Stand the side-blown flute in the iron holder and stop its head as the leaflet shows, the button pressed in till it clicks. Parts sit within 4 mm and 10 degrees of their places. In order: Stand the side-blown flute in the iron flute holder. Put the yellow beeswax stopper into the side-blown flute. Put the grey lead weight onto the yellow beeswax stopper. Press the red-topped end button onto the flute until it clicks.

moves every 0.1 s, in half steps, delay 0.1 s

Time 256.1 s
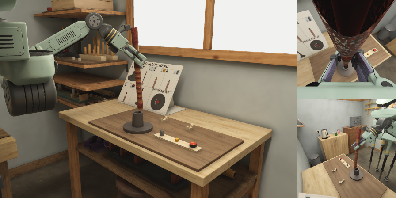C514 R490528532573565520528498404023e373533490

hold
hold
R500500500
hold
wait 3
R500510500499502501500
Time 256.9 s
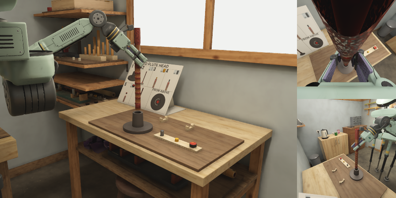C514 R490528532570569519528498404023e374530491

R501524501
R501542501
R500556500
R499560499
R500558500
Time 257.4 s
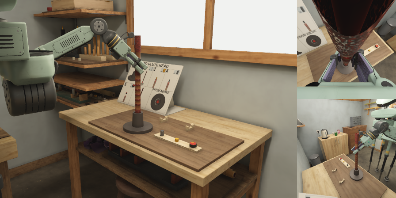C514 R490538533569570518527498404023e373535491

R500546500
R500530500
R500522500
R500518500
R500510500
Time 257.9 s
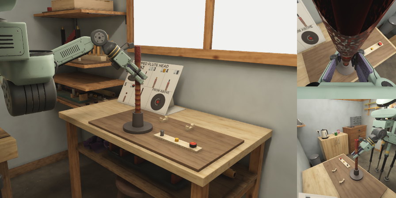C514 R490548533569570518527498404023e372541489

R499504499
hold
hold
hold
R501504501499498501523
hold
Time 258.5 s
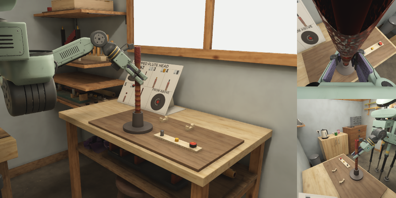C514 R490548532570569518527498404023e371542489

R500504500499500501500
hold
hold
hold
R487500498
